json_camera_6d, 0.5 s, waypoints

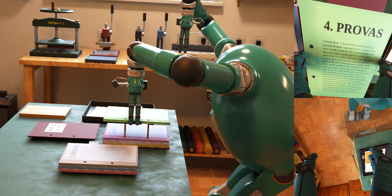R 175 -234 1965, -5 97 25, -21 23 -95, 126, tips 0 -75 146, 12 74 147, -12 74 147. L -51 65 1527, -8 96 26, -7 -26 96, 126, tips 0 90 136, 12 -88 137, -12 -90 135. Base. Camera 538, 5 -97 -25
{"right": {"position": [0.175, -0.234, 1.965], "rotation": [0.976, 0.101, -0.190, -0.209, 0.233, -0.950], "gripper": 0.126, "thumb": [0.000, -0.075, 0.146], "index": [0.012, 0.074, 0.147], "middle": [-0.012, 0.074, 0.147]}, "left": {"position": [-0.051, 0.065, 1.527], "rotation": [-0.994, -0.057, -0.090, -0.073, -0.262, 0.962], "gripper": 0.126, "thumb": [0.000, 0.090, 0.136], "index": [0.012, -0.088, 0.137], "middle": [-0.012, -0.090, 0.135]}, "base": [0.000, 0.000, 0.000]}

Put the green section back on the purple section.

{"right": {"position": [0.175, -0.234, 1.965], "rotation": [0.976, 0.101, -0.190, -0.209, 0.233, -0.950], "gripper": 0.126, "thumb": [0.000, -0.075, 0.146], "index": [0.012, 0.074, 0.147], "middle": [-0.012, 0.074, 0.147]}, "left": {"position": [-0.051, 0.070, 1.529], "rotation": [-0.994, -0.057, -0.091, -0.073, -0.262, 0.962], "gripper": 0.126, "thumb": [0.000, 0.059, 0.147], "index": [0.012, -0.063, 0.147], "middle": [-0.012, -0.063, 0.146]}, "base": [0.000, 0.000, 0.000]}
